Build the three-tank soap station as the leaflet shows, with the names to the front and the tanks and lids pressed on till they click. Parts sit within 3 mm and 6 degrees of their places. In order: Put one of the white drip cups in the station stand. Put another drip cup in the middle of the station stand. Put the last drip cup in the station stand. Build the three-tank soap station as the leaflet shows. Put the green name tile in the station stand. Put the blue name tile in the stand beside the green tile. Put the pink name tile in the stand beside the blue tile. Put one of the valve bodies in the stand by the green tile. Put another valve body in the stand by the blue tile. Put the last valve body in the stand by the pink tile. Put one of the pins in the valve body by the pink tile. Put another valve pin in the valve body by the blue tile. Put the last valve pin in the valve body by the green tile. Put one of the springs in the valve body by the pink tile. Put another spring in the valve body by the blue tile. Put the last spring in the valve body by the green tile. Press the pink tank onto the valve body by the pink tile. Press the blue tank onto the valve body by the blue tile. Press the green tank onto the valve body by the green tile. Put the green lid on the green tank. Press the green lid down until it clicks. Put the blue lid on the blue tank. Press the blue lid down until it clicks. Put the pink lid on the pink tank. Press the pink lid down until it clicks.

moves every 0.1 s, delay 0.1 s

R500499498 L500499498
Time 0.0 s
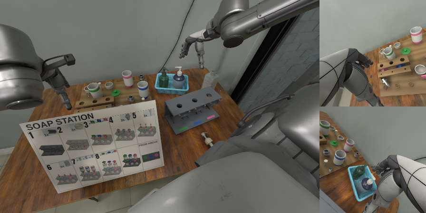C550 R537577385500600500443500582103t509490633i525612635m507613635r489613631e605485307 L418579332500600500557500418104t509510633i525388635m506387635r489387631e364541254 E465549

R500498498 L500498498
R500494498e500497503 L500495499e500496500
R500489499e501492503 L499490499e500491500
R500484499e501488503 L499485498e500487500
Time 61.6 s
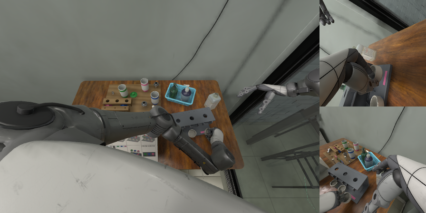C558 R614636339452582468458510590103t509490633i525612635m506613635r489613631e641584246 L574692317473587541445520419000t517458633i518446634m507452568r489453560e496617305 E522558

R498499500 L497513508t503466482
Lt503466482
Lt503469484i507530481
Lt501476489i504523487m500499499r500499499
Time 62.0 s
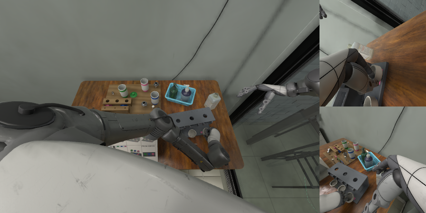C558 R613636339452582468458510590103t509490633i525612635m506613635r489613631e641584246 L573697319474588541444520420000t517458633i518446634m507452568r489453560e495619303 E522558

Lt500484494i503516492m500499498
Lt500486495i503514494m500500499
L498499500t500486495
R497498499 L497499499t500486495r500501500
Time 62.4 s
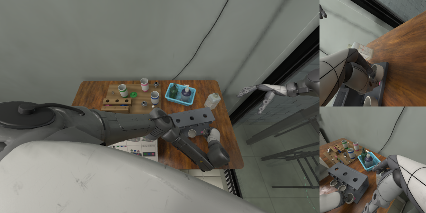C558 R613636339452582468458510590103t509490633i525612635m506613635r489613631e641584246 L573697320474588541444520420000t517458633i523446634m507451566r489452559e495619303 E522558

Lt501485495i497514493m500500501
Lt501485495i496514493r500501501
L499499500t501485495
hold
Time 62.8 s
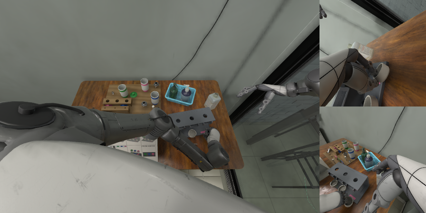C558 R613636339452582468458510590103t509490633i525612635m506613635r489613631e641584246 L573697319474588541444521420000t517456633i528448634m507451567r489454560e495619303 E522558

L498498502t503486495i493514493
L495496507
L494495511
L494495512t504484494i501516493
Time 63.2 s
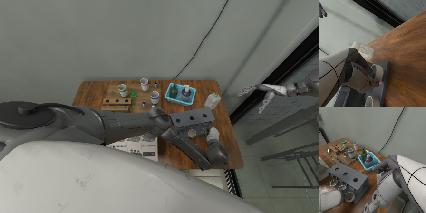C558 R613636339452582468458510590103t509490633i525612635m506613635r489613631e641584246 L572696322474588541444520420000t517458634i518445634m507451567r489454560e494619305 E522558

L494495512t505483494i503514494
L494495511t505483493i502515493
L494497509t505484494i498516492
L494500509t506480492i498520489
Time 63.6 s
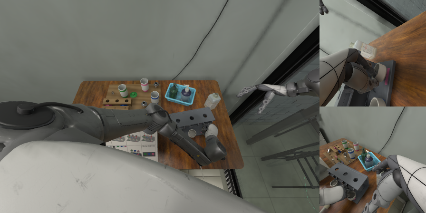C558 R613636339452582468458510590103t509490633i525612635m506613635r489613631e641584246 L570694326474588541444521420000t517457633i526447634m507451567r489454559e492618309 E522558

L495503507t506477490i498524486
L495503506499500500500t507472487i505526486
Lt508468484i506528484
Lt508465481i507531481
